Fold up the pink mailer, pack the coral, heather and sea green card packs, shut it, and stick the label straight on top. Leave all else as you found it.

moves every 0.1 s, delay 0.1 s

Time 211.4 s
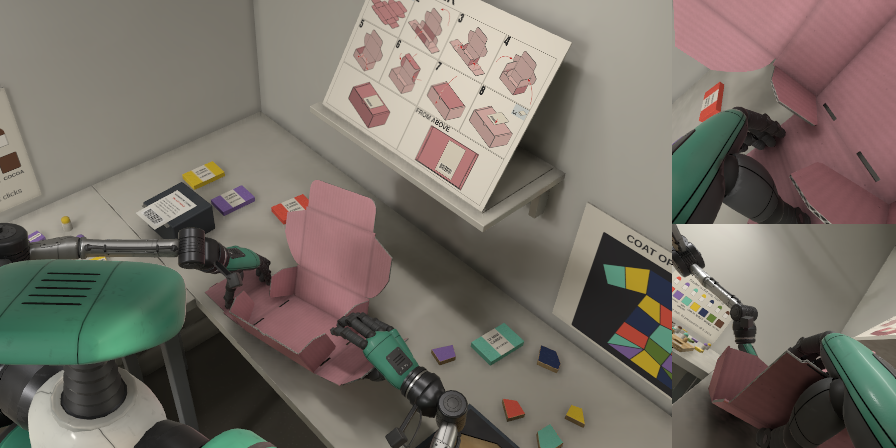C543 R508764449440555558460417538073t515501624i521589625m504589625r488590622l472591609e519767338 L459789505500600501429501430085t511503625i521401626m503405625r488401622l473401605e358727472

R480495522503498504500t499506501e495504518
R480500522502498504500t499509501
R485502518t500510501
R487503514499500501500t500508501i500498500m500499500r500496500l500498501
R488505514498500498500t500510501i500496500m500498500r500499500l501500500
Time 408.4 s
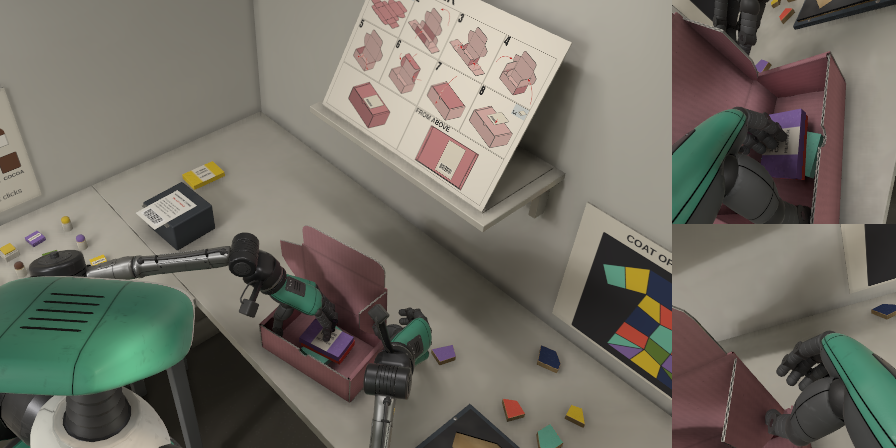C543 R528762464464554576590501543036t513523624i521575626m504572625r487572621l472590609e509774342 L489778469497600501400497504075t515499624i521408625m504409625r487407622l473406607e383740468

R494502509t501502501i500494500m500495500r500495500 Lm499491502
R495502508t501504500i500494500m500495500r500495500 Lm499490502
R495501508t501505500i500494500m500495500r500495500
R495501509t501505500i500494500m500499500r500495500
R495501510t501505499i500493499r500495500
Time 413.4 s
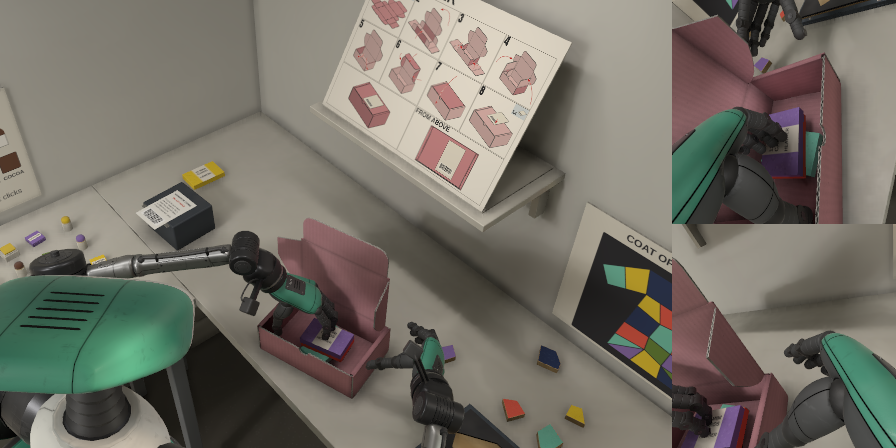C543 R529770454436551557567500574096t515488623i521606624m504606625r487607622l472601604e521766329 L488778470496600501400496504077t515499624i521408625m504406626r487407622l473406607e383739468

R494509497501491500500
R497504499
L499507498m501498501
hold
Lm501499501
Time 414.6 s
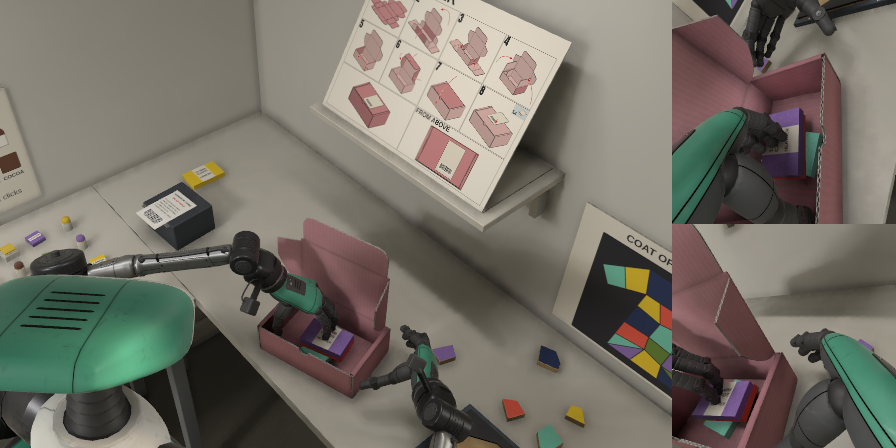C543 R526774452428550549556500583096t516472614i521623614m504620617r487620614l472609599e521766329 L489778470496600501400496504076t515499624i521408625m504407625r487407622l473406607e383739468

Ri500504495m500508493r500508493
Rt501498497
Rm500502498l499504496 Lm501500501
R495506504l499504496
R486514511l499504495 Lm500501501
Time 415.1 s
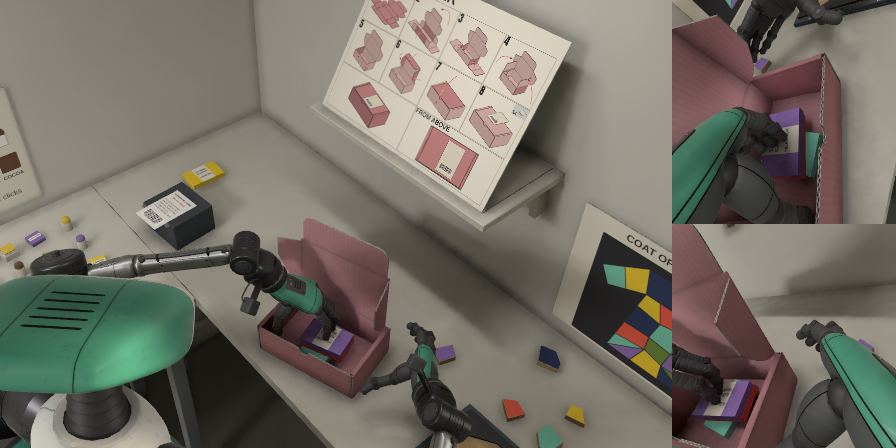C543 R526774452428550549556499583096t515464606i521629607m504630608r487630605l470621588e521766329 L489778470496600501400496504076t515499624i521408625m504407625r487407622l473406607e383739468

R479520516l499503496
R477518517
R479514515 Lm501501501
R482510513
R486508510
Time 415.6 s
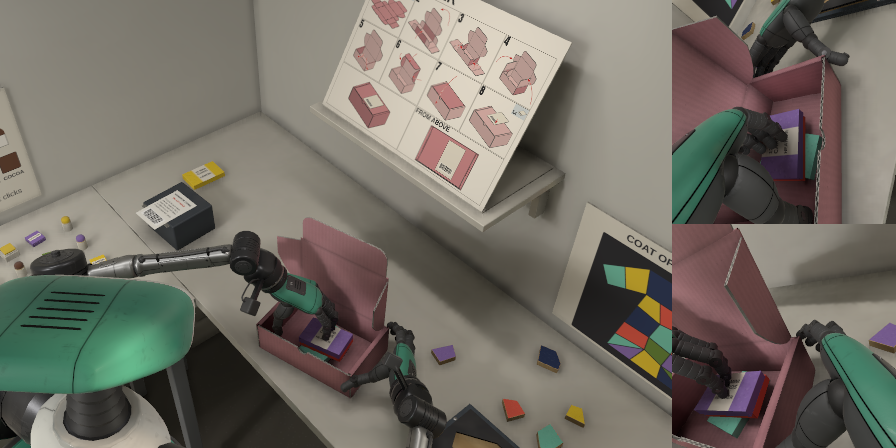C543 R516781459428550548556500583096t516463606i521629607m504630608r487630605l469625583e517769333 L489778469496600501400496504075t515499624i521408625m503409625r487407622l473406607e383739468

R491506507 Li500499500
R496505504500501500500 Lm502497502
R498503503t499501501 Lm502496502
hold
Rt499504504i500498503m500497503r500497503l501498503 Lm501495501
R497503501500503500500t499505505i500495504m500495504r500495504l502496505 Lm501494501
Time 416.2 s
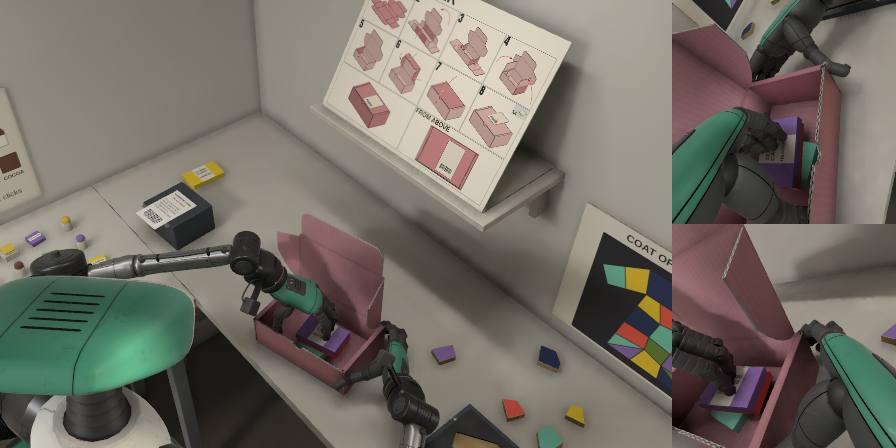C543 R514783460427550548555500584096t516463606i521629607m504630608r487630605l469625583e516770335 L489778469496600501400496504075t515499624i521407625m504411625r487407622l473406607e383739468

R496504500i500497502m500495504r500495504
R496505499500504499500t499500500i500500499m500495504r500495504l501496504 L499506499m501493501
R495504498t500500499m500496504r500495504l501496504 L499505499
Rm500496504r500495504 L499504499m501493501
R497503500501502500500t500506504i500497502m500499499r500499501 L499502499m500493501
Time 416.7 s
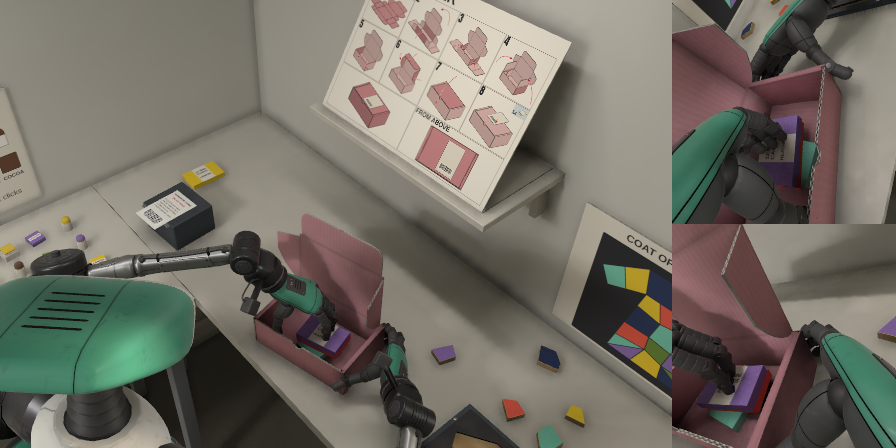C543 R513783459429550550558500582096t515464606i521629607m504624614r487623611l471619591e515771333 L488778469495600501400495504075t515499624i521407625m505409625r487407622l473406607e383739468

R497503500t500507505m500499499r500498501
R497502500500501500500t500507505i500497502m500499499 L499503499499500502500
Rt500504503 Lm499495501
Rt500503502m500497501
Lm499496501
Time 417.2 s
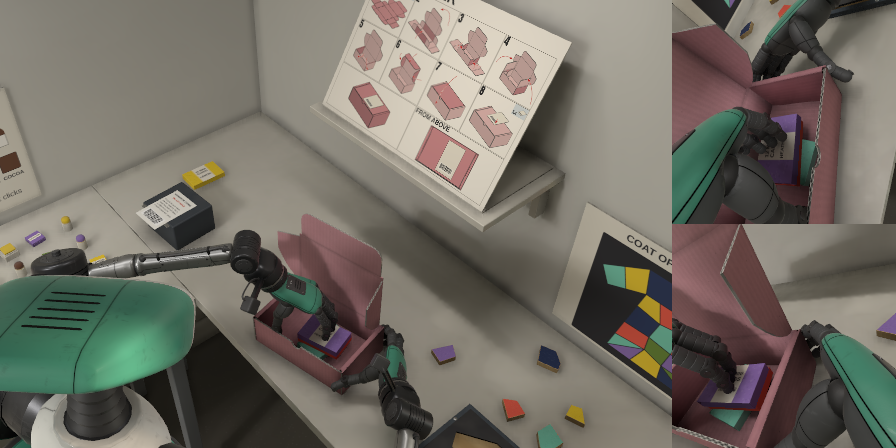C543 R513783459430550551558500581096t515466608i521628608m504624613r487623612l471618591e515771333 L488778469495600501400495504076t514498624i521407625m504406626r487407622l473406607e383739468

Rt500502502
Lt502501500
Lm499497501
hold
Ri500497502m499496502l500499501
hold
L499493499
L498476500t503501499m500497500
L495464505498497500500m500500499
Rt499503502m500497501 L487466513496494498500t501501500m500503499
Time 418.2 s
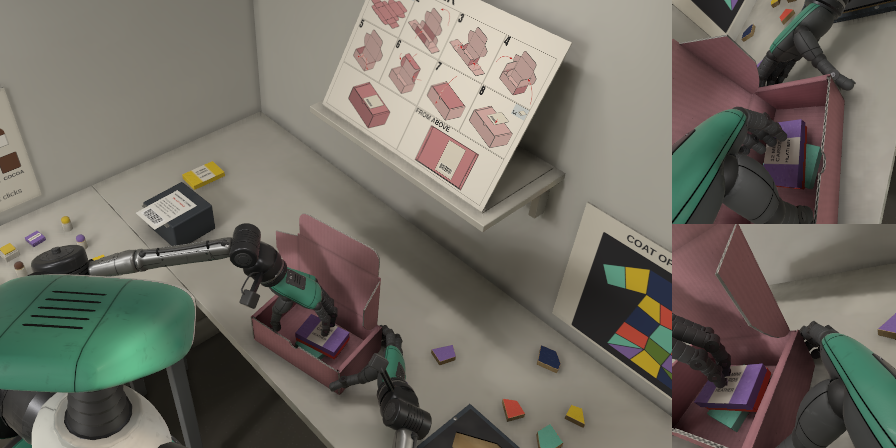C543 R513784459430550551559500581096t515466609i521626610m504622614r487621612l471617592e514771333 L488772469494600500400494504078t516499624i521407625m504404626r487407622l473406607e384738469

L478478522494490495500t499500501
L469489530492487493500t498499501m500502500
Rt500503501i499499501 L464496535491485492500
L462498537490484492500
Rt500503502m500497502 L462498537490484492500
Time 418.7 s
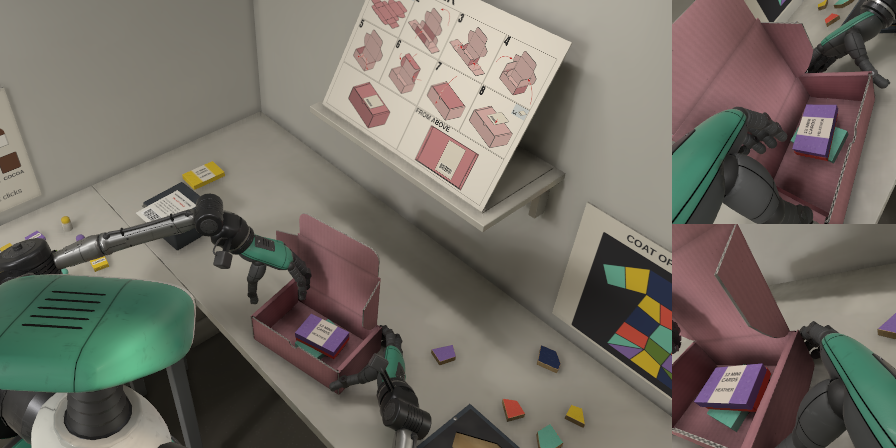C543 R513784459430550551559500581096t515467609i521625610m504622615r487621612l472617592e514771333 L475764482506599487401503484076t515499625i521407625m504407625r487407622l473406607e370734468

Ri500499501 L462498537491484492500e461484488
L461499536491484491500
Rm499497501l500499501 L461500535491484491500
Ri500499501 L461500535490484492500
L462500535490485492500
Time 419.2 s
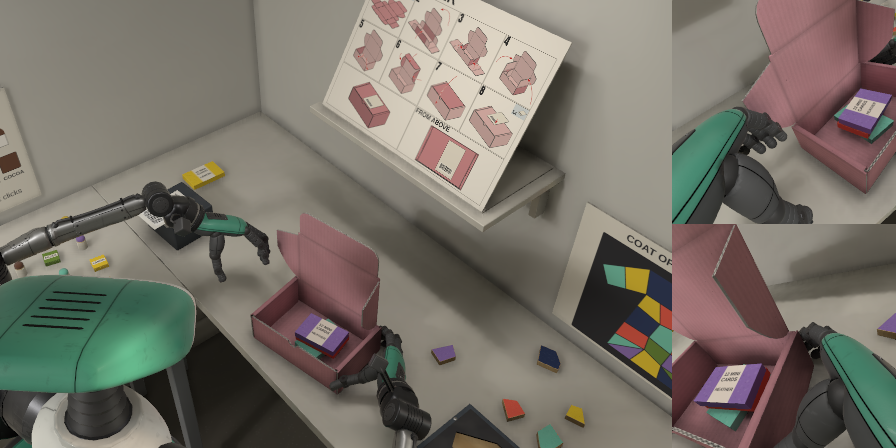C543 R513784459430550551559500581096t515468610i521625611m504621616r487621612l472616593e514771333 L457763500526593475411513455076t515498625i521407625m504407625r487407622l473406607e351726461

Rt500502502i500498501m499497501 L471500532491484492500
L485500528491484492500
Rt500503502m500496502 L502500524491484491500
R500501500 L516500520490484491500
Rt500504502i500498501m500496502 L524500517490484491500
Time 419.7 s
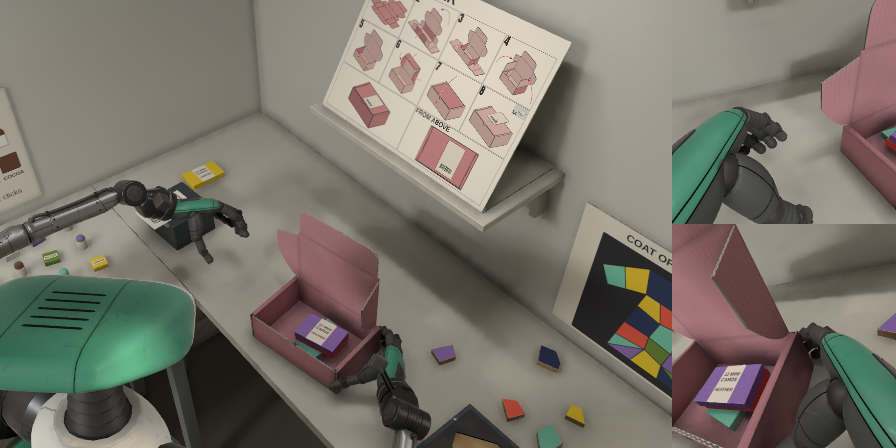C543 R513784459430550551559500581096t515469611i521624611m504620616r487621612l472616593e514771333 L450763515547583470429515431076t515498625i521407625m504407625r487407622l473406607e345723458

Rm499496502 L527499516491484492500
Ri500498502m499495502 L526499516491484492500
L526499515491484491500
Rt500504502r500499501l500499501 L526500515491484491500
Rt501504503i500497501m499495501 L526501514491484491500e517507507
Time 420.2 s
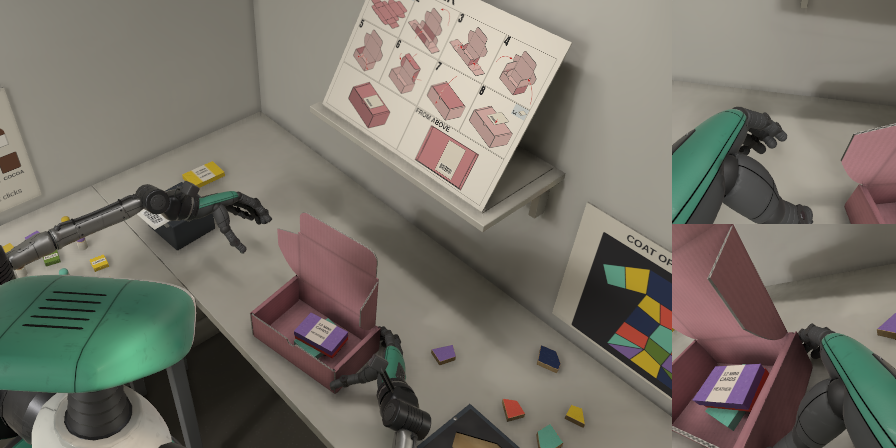C543 R513784459430550551559500581096t515470612i521623613m505619617r487621612l472616593e514771333 L464762523566570473453510412076t515498625i521407625m504407625r487407622l473406607e353730461

Rt501505503r500499501 L525501514490484492500
Rt500505503i500498501r500498501 L525501513491484492500
Rt500505503i501498501m499495502 L521501511492487493500
Rt500505503m499494502r500498501 L516500507494490494500
Rt500506503i500497501 L509500505496494496500
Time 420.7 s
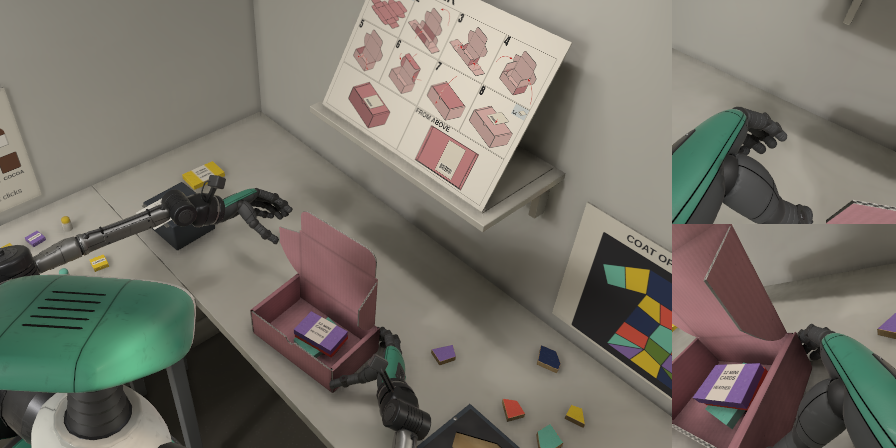C543 R513784459430550551559500581096t515473614i521620614m505617618r487619614l472615594e514771333 L476762529580557481477500403076t515498625i521407625m504407625r487407622l473406607e362734464

Rt501515506i499493504m500497501l500498502
Rt501516506i499493504m500498501r500499501l500497503 L500500501500499500500
Rt501515505i499493504m500498501
Rt501512504i500494503m500496502r500498501l500497502
Rt501509503
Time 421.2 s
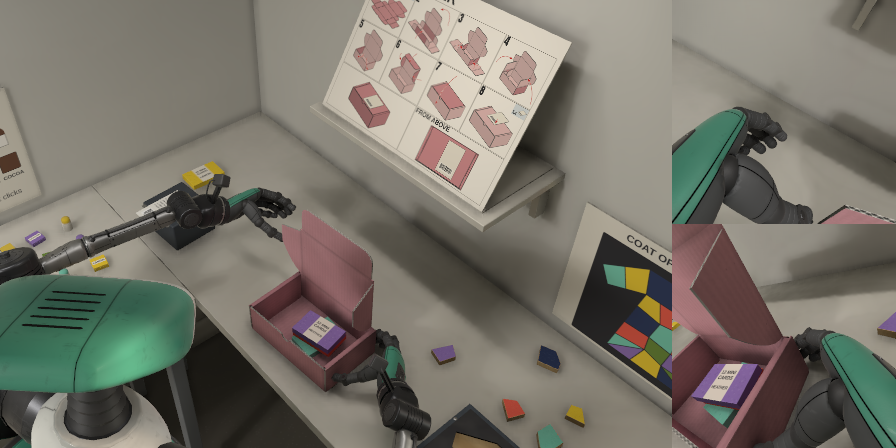C543 R513784459430550551559500581096t515491622i521612618m504612620r488617615l472612597e514771333 L478762530582554483481498402076t515498625i521407625m504407625r487407622l473406607e364736465

R503498498t499500500i500500501m500501500r500500499l500501499
R506497495t504486496i500507497m500508497r500504498l500506495
R511494490t501477492i500511495m500512495r500506496l500508494
R515493487t498481492i500510495r500505497l500506495 L500499499
R514493488t499489494
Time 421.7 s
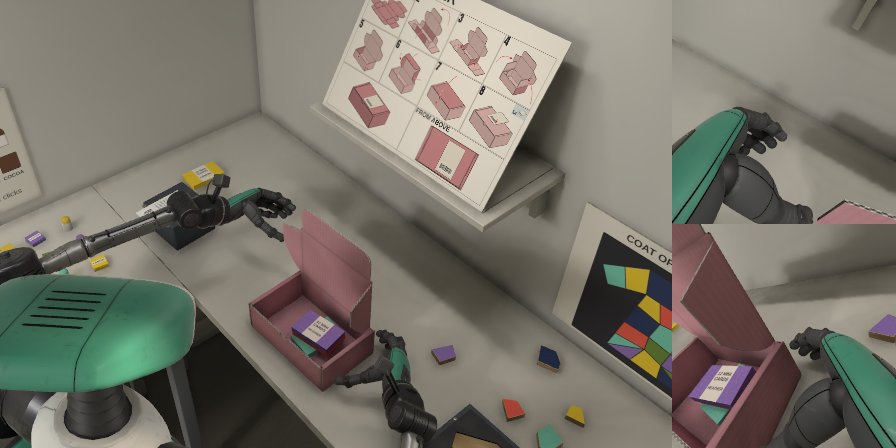C543 R516782457430550551559500581096t517479618i521618616m504619617r487620613l471617592e515771331 L478762530582554483481498402076t515498625i521407625m504407625r487407622l473406607e364736465

R510495491t498496497i500502499
R505498495t500499499
hold
R500500500
hold
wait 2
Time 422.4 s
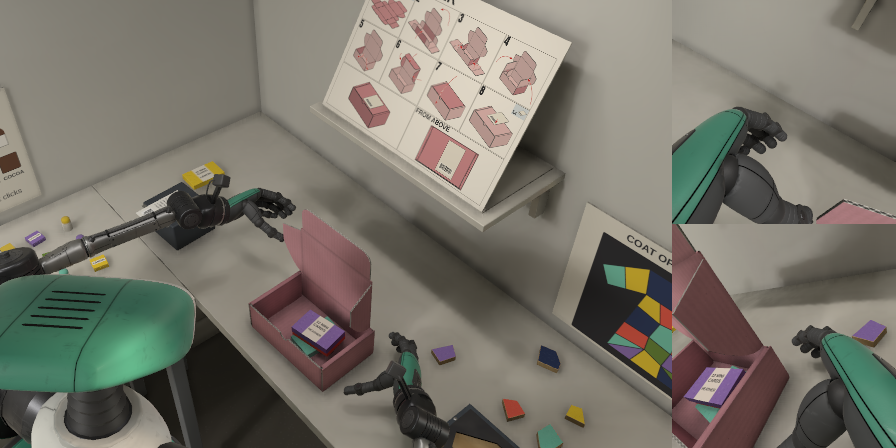C543 R519781454430550551559500581096t515473614i521622614m504622616r487622612l471618591e517769328 L478762530582554483481498402076t515498625i521407625m504407625r487407622l473406607e364736465

hold
R499499499
hold
R500499499
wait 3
R492493492497497494500t500504503i500494504m500494504r500495504l500494505 L508500507501507500500
R484486484493493487500t500511507i500488508m500488508r500489507l500489509 L517500513502513500500
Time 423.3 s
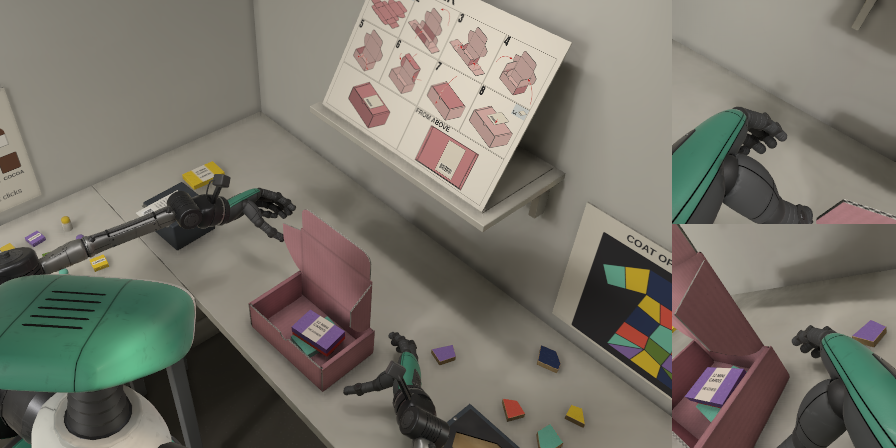C543 R519781453430550551559500581096t515473614i521622614m504622616r487622612l471618591e517769328 L478762530582554483481498402076t515498625i521407625m504407625r487407622l473406607e364736465

R480481480491491483500t500512507i500488508m500488508r500488508l500489509 L518498513502513499500
R480481480491490484500i500488507m500487506r500488506l501490507 L512499507501509499500
R479481480492490484500t500504502i500486504m500487502r500489503l501491506 L505499503
R478481480492490484500t500507503i500487503m500488501r500489501l501491505
R478482481491490484500t500512503i500489501m500489500r500489500l500493504
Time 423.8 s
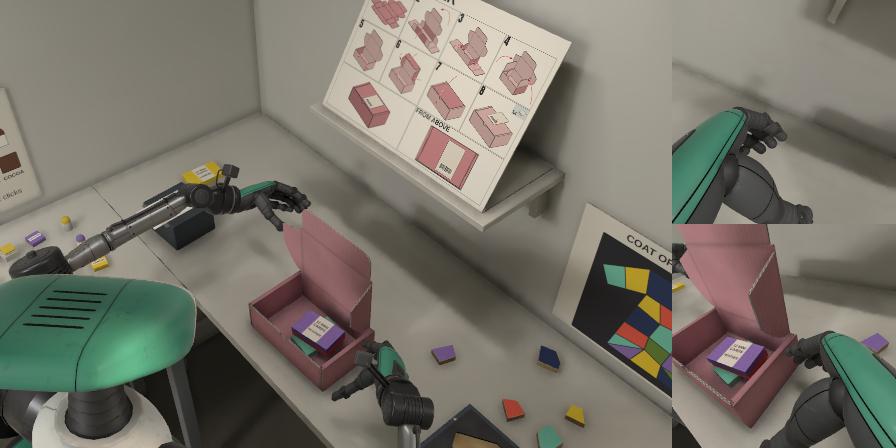C543 R511773444440572534547498588096t515485622i521603625m504603625r488605621l472603603e524763324 L484761534579554470465500406076t515498625i521407625m504407625r487407622l473406607e375738467

R479482484491490484500t500511502i500496498m500495500r500494500
R480486493493489484500m500496500r500495500l500497501
R480490502494488485500t500504500i500502499l500498501
R480495512495487486500t500504500i500501500m500499500
R480498519495487486500t500507501i500496501m500498500
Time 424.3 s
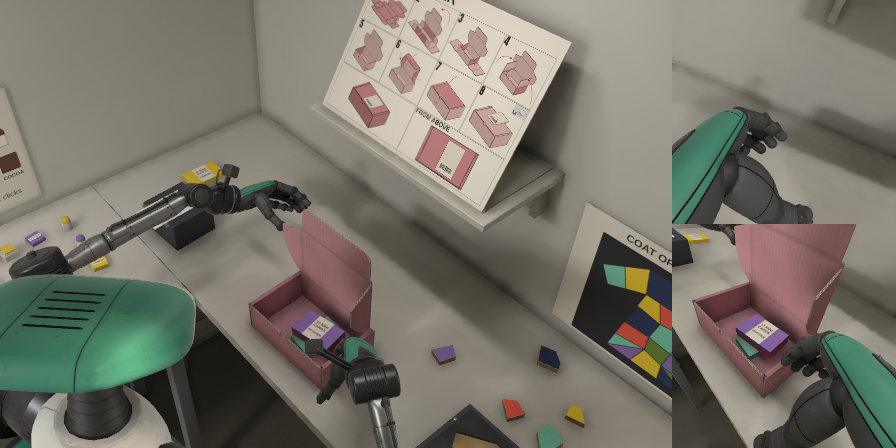C543 R500766438461591512528499596079t515499625i521593625m504592625r488593621l472595607e531757335 L484761534579554471465500406076t515498625i521407625m504407625r487407622l473406607e375738467

R480500523496486486500t500501500i500499500m499500500
R481499524496486486500t500505500i500498500m500498500
R482499524496486486500t500513500i500495500m500496500
R483500526496486486500t500499500i500502500m500501500
R490502531497486487500
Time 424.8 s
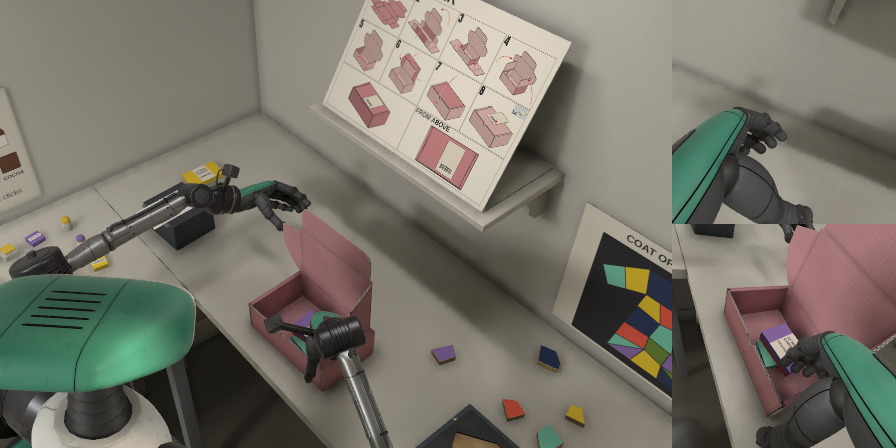C543 R492767447481598499506503600068t515507625i521589626m504590625r488593621l472594607e530754353 L484761534579554471465500406076t515498625i521407625m504407625r487407622l473406607e375738467

R497505535498486489500t500492499m500503500
R504510534499488491500
R507515529500491494500
R507520519501495497500
R505523509501497499500
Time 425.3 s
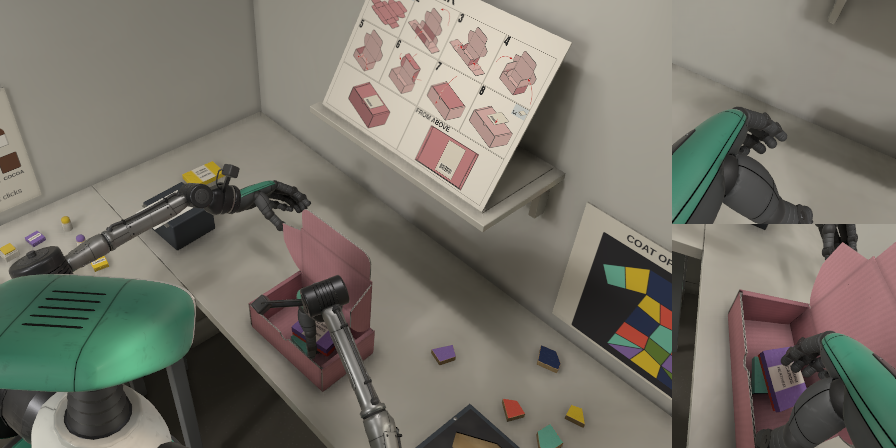C543 R493772464501600492484508598076t515502624i521592626m504592625r488593621l472594607e526748370 L484761534579554471465500406076t515498625i521407625m504407625r487407622l473406607e375738467

R504523503
R503519501
R501512500501500500500
R501508499
hold
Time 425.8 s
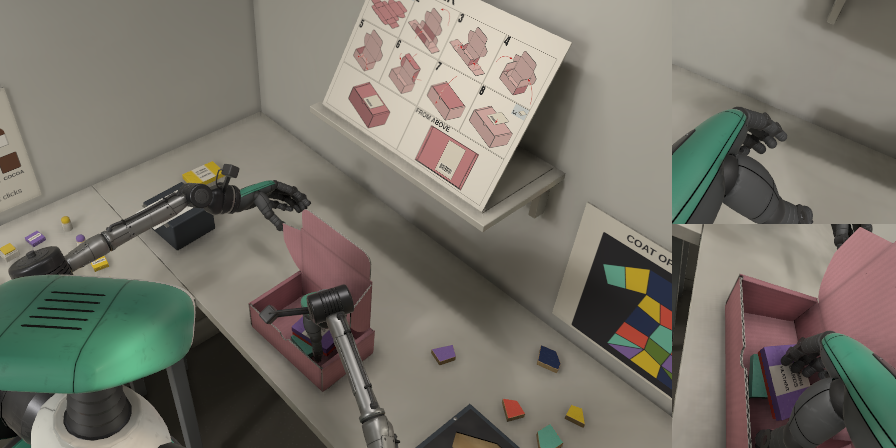C543 R494779466501600494482506598076t515502624i521592626m504591625r488593621l472594607e525751369 L484761534579554471465501406076t515498625i521407625m504407625r487407622l473406607e375738467

hold
Rm500502501
Ri500500499
hold
Rm500503501
L501501502
hold
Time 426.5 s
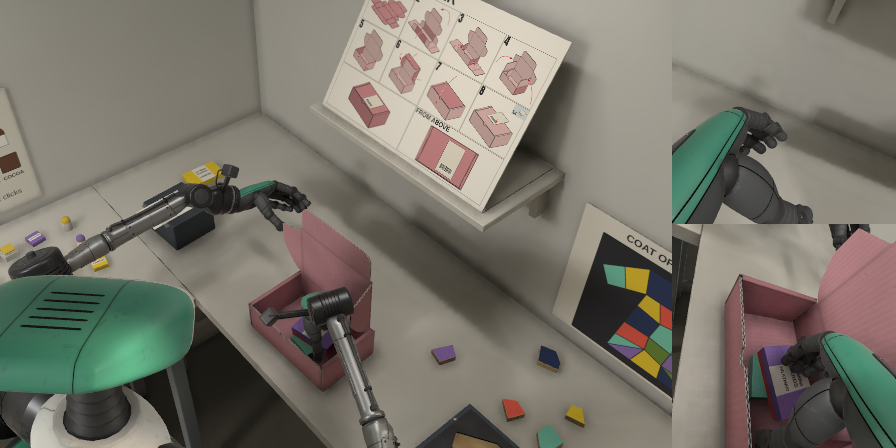C543 R494779466501600496482505598075t515502624i521592625m504591624r488593621l472594607e525751368 L484761534579554471465501406076t515498625i521407625m504407625r487407622l473406607e375738467

Ri500500501m500504502
hold
hold
R501509499m499505502 L505498492t500496500i500506500m500505500r500505500l500505502
R501511499 L509496484t500491500i500511500m500511500r500510500l500510502
R501512498 L505497480t500490500i500512500m500512500r500511500l500511501e486493500
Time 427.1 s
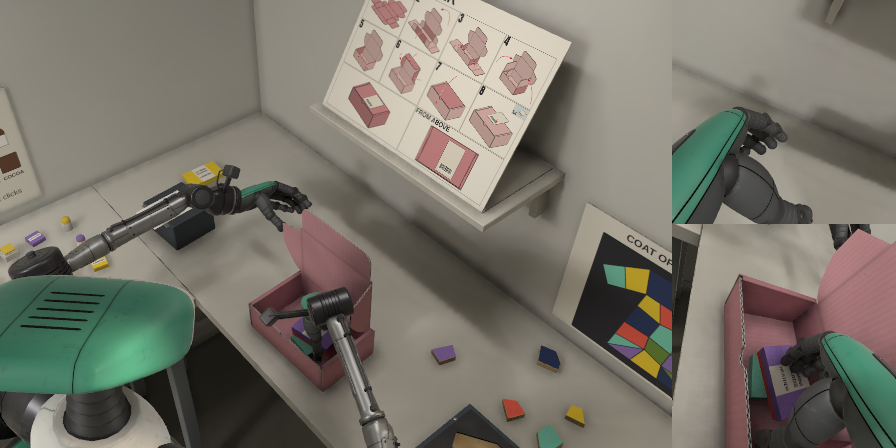C543 R494779467501600496482504598075t515502624i521592626m504591625r488593621l472594607e525751368 L485761532579554471465501406071t515496625i521411625m504410625r487410622l473409608e375738467

R501512498 L497498481t500491500i500505500m500505500r500504500l500504500e481492498
R501512499m499506501 L486500480t500498500i500504500m500505500r500505500l499503500
Ri501500499 L480501477t500498500
L480503473t500498500m500501500
Ri501501500m499507502 L487503471t501485498i500509499m500504499l500501500
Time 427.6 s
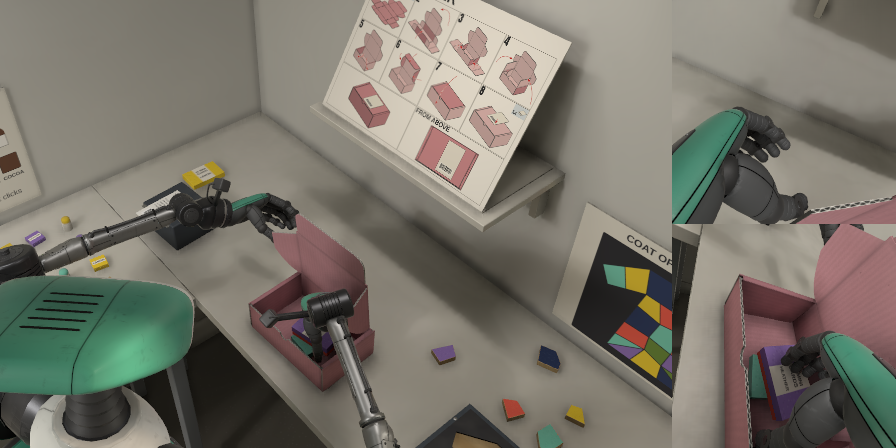C543 R494779466501600497482503598075t515502624i521592625m504591625r488593621l472594607e525751368 L480760521579554471466501406049t515485625i521421625m504421626r487421622l472419609e364734465

L497502471t500500499i500501500m500501500
L505501473t500505500i500498500
Rm499507502 L512499476t500511500m500498500
Rm499508502 L515497481t500509501m500499500
L512497489t501509501
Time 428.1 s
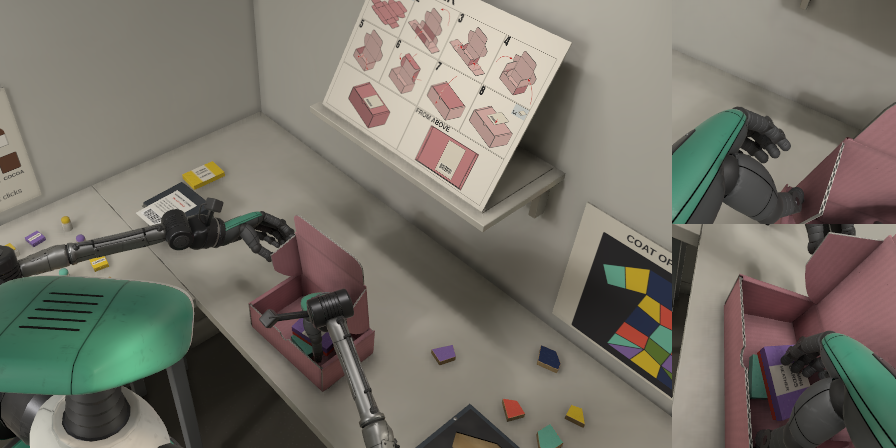C543 R494779467501600497482503598075t515502624i521592625m504591625r488593621l472594607e525751368 L480760507579554471466500406044t514481624i521422625m504422625r487421622l472419609e356732462

Lt501508501
L502501501t502506500
Rm499508502 Lt502504500
Ri499500500m499509502 Lt502502500
Lt502500500i500501500m500502500r500502500l500501500
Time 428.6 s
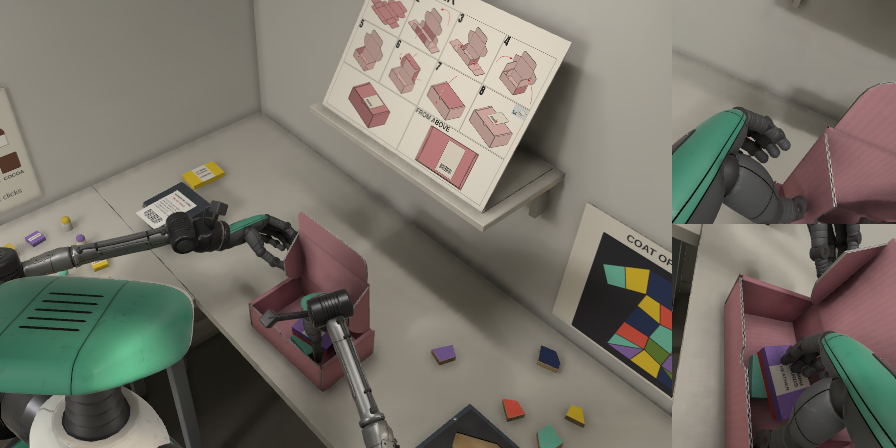C543 R494779466501600497482503598076t515502624i521593625m504591625r488593621l472594607e525751368 L482759505579554471465500406052t514488624i521422625m504422625r487421622l472419609e357733462

L503502500t501495500i500505500m500505500r500506500l500504500
R501512499 L506503497500499501500t501494500m500505500
Ri500499500 L508504496i500505500m500505500r500506500l500504500
Rm499510502 L509503496t500495500i500505500m500505500r500506500l500504500
L509502496t500496500i500504500m500505500r500506500l500504500
